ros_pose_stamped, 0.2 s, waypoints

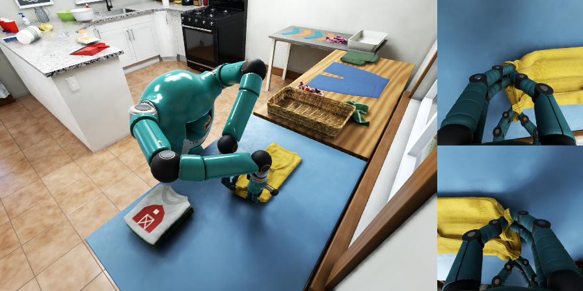R 547 -79 828, -3 8 -100, 3 -100 -8, 0, tips 0 -11 145, 12 3 147, -12 4 146. L 431 -89 830, 4 9 -100, 7 99 9, 0, tips 0 6 146, 12 -2 146, -12 -4 147. Base. Camera 799 -546 1574, -52 54 -66, 74 68 -3
right_pose: {position: {x: 0.5471, y: -0.0794, z: 0.8285}, orientation: {x: -0.999, y: -0.017, z: 0.016, w: 0.038}}
right_gripper: {position: 0.0000}
right_thumb: {thumb_x: 0.0000, thumb_y: -0.0112, thumb_z: 0.1452}
right_index: {index_x: 0.0115, index_y: 0.0028, index_z: 0.1470}
right_middle: {middle_x: -0.0115, middle_y: 0.0040, middle_z: 0.1464}
left_pose: {position: {x: 0.4310, y: -0.0891, z: 0.8296}, orientation: {x: 0.037, y: 0.998, z: 0.045, w: 0.019}}
left_gripper: {position: 0.0000}
left_thumb: {thumb_x: 0.0000, thumb_y: 0.0057, thumb_z: 0.1458}
left_index: {index_x: 0.0115, index_y: -0.0019, index_z: 0.1459}
left_middle: {middle_x: -0.0115, middle_y: -0.0042, middle_z: 0.1472}
base: {forward: 0.0000, left: 0.0000, turn_left: 0.000}

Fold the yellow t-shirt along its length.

right_pose: {position: {x: 0.5472, y: -0.0683, z: 0.8435}, orientation: {x: -0.999, y: -0.012, z: 0.016, w: 0.035}}
right_thumb: {thumb_x: 0.0000, thumb_y: 0.0135, thumb_z: 0.1315}
right_index: {index_x: 0.0115, index_y: -0.0176, index_z: 0.1355}
right_middle: {middle_x: -0.0115, middle_y: -0.0151, middle_z: 0.1362}
left_pose: {position: {x: 0.4312, y: -0.0770, z: 0.8446}, orientation: {x: 0.037, y: 0.998, z: 0.043, w: 0.018}}
left_thumb: {thumb_x: 0.0000, thumb_y: -0.0200, thumb_z: 0.1298}
left_index: {index_x: 0.0115, index_y: 0.0158, index_z: 0.1361}
left_middle: {middle_x: -0.0115, middle_y: 0.0177, middle_z: 0.1351}
base: {forward: -0.0001, left: 0.0000, turn_left: 0.000}
